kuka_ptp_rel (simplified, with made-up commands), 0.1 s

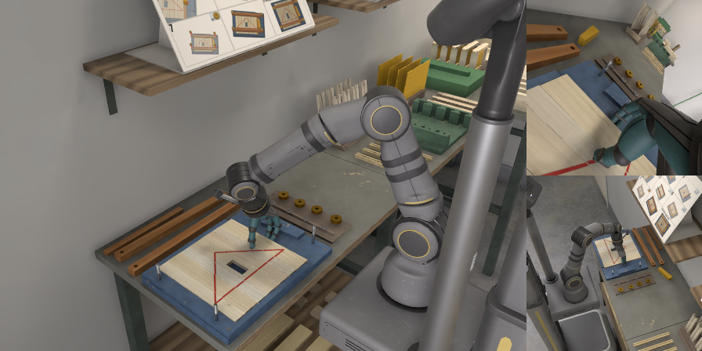R joints -7 17 27 112 -31 72 139, 388 125 37, 0 19 -98, 0 -98 -19, 47, tips 13 9 105, 17 69 105, 3 69 105. Torso joints 418. Base. Camera -238 831 807, 56 -64 -53, -76 -66 -1

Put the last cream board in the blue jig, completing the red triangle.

PTP_REL {A1 0.19, A2 -0.31, A3 -0.03, A4 0.08, A5 0.11, A6 0.07, A7 -0.32}
GRIP(46.8)
